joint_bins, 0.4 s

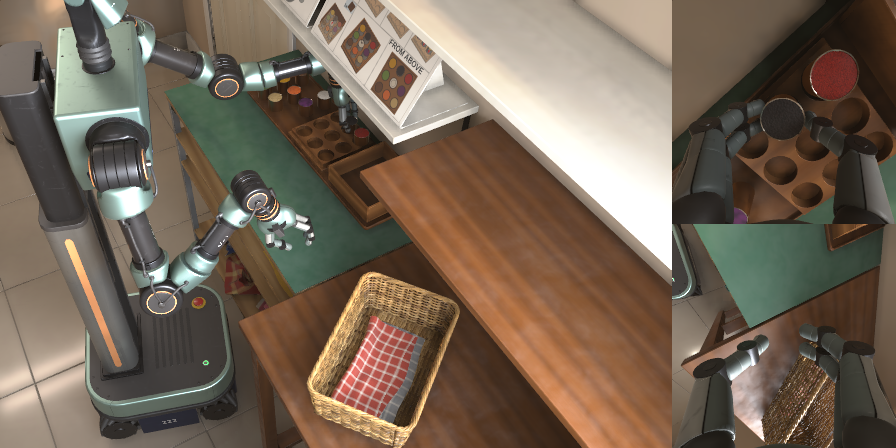R joints 0 16 140 20 -112 15, 428 -248 173, 43 7 -90, 90 0 43, 33, tips 0 -26 145, 12 25 147, -12 25 146. L joints 47 6 50 11 -85 61, 688 276 56, 20 -9 -97, -42 -91 0, 38, tips 0 28 145, 12 -28 146, -12 -27 146. Torso joints 709. Base. Camera 247 -1308 1484, 16 63 -76, 97 -22 3

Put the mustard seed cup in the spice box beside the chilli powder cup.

128 128 128 128 128 128 68 128 128 128 128 128 128 128 128 128 127 128 129 128 128 128 77 128 139 131 128 118 130 128 120 130 128 128 128 128
